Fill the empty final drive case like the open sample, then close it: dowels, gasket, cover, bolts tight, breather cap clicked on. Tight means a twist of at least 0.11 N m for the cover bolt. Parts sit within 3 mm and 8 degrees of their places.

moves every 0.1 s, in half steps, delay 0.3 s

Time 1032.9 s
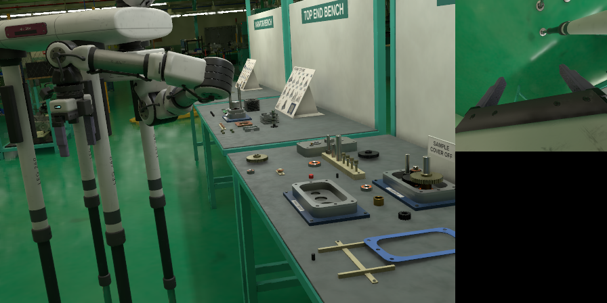C514 R401562536500600500525500597110e488526541

B502521500
B502521500
B502514500
hold
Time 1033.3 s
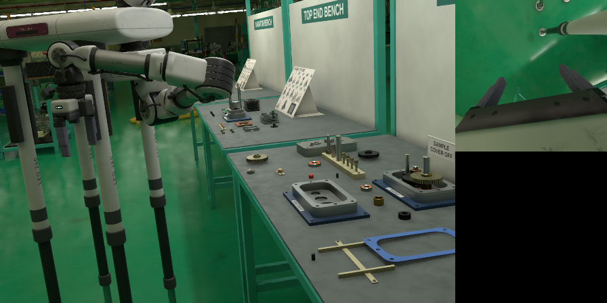C514 R403562539500600500525500597110e490526546

hold
hold
hold
hold
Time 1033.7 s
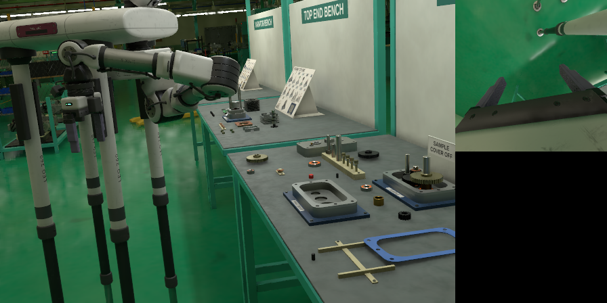C514 R405562544500600500525500597110e492526550

hold
hold
B499497500
B498490500
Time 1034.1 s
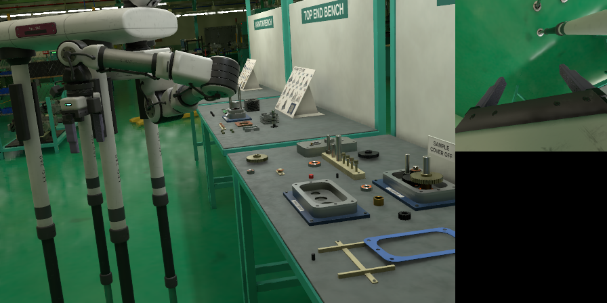C514 R404562544500600500525500597110e492526549

B497482500
B496479500
B497483500
hold
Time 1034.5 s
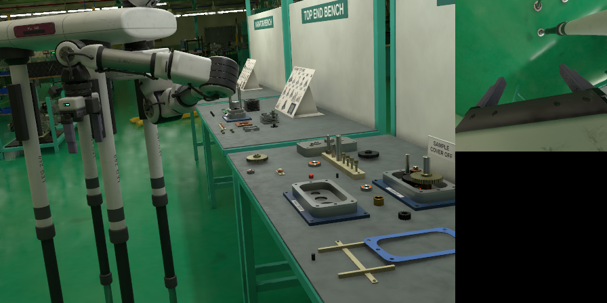C514 R403562540500600500525500597110e490526546

hold
hold
hold
hold
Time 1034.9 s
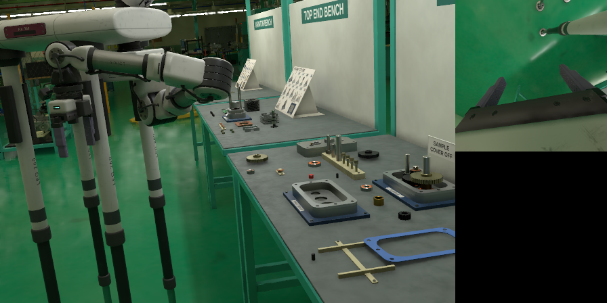C514 R401562536500600500525500597110e488526541

hold
hold
B501503500
B503511500
B505518500
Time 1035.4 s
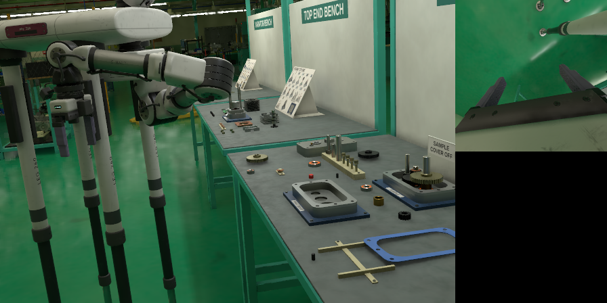C514 R401562536500600500525500597110e488526542

B506520500
B504514500
hold
hold
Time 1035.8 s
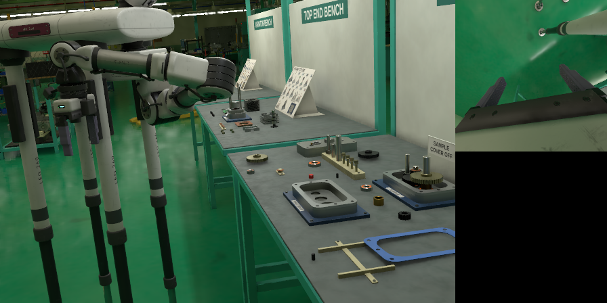C514 R403562540500600500525500597110e490526545

hold
hold
hold
hold
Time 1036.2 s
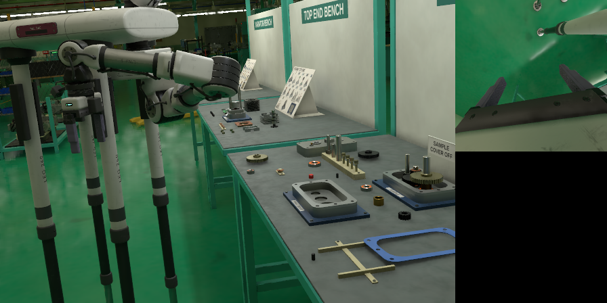C514 R405562543500600500525500597110e492526549

hold
B500495500
B499487500
B498480500
B498480500
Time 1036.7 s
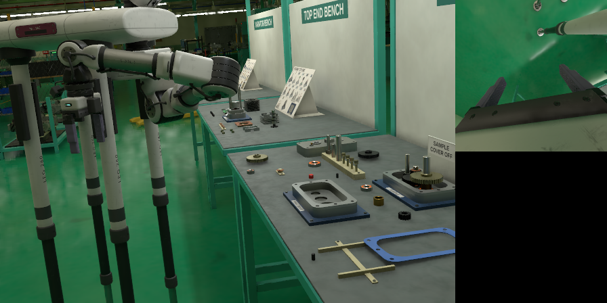C514 R405562543500600500525500597110e492526548

B499487500
hold
hold
hold
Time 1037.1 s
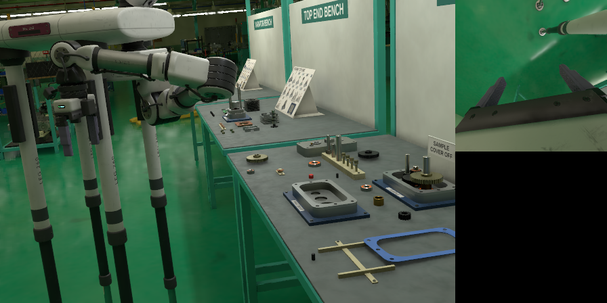C514 R402562536500600500525500597110e490526542

hold
hold
hold
B500501500
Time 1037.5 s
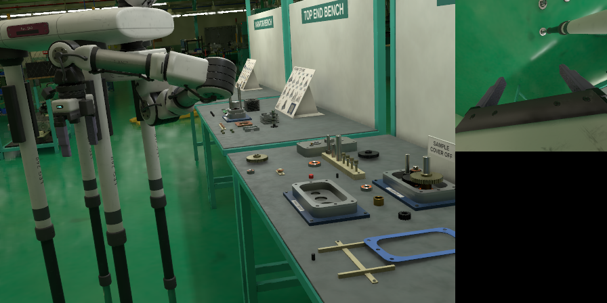C514 R402562536500600500525500597110e489526541

B501507500
B502515500
B503521500
B502521500
B501514500
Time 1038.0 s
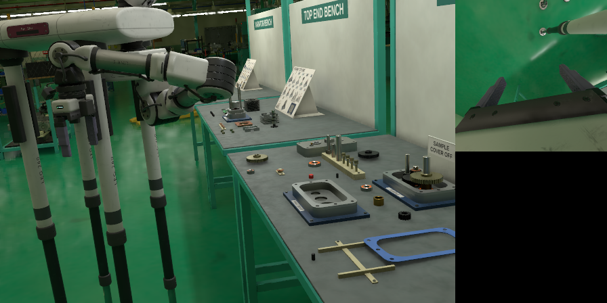C514 R402562536500600500525500597110e490526542

hold
hold
hold
hold
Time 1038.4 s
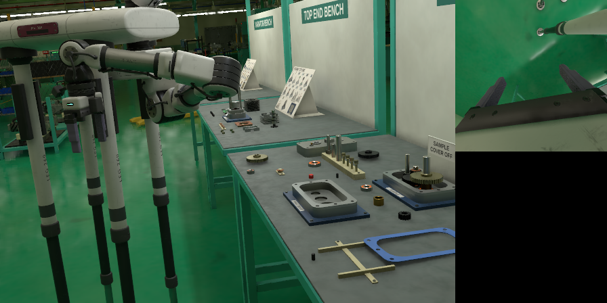C514 R406562545500600500525500597110e493526550

hold
hold
hold
B499495500
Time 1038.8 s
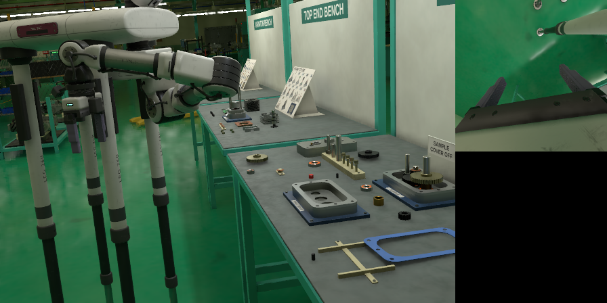C514 R405562544500600500525500597110e493526549

B497486500
B495479500
B495478500
B497483500
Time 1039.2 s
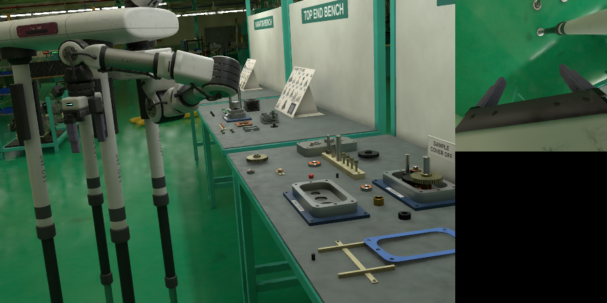C514 R405562542500600500525500597110e492526547

hold
hold
hold
hold
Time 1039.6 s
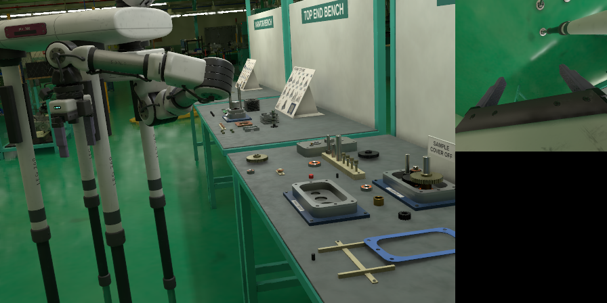C514 R401562535500600500525500597110e488526541

hold
hold
hold
B500501500
